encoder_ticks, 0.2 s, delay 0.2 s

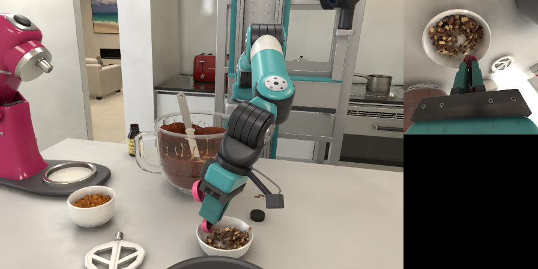R joints -9 65 56 33 51 88, 856 -113 79, 10 -33 -94, 95 -26 20, 9. Torso joints 775. Camera 1377 -13 418, -92 -22 -32, -23 97 1
1951,2790,2684,2424,2626,3053,9,775

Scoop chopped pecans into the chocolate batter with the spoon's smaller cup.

1923,2833,2660,2466,2598,3062,0,775
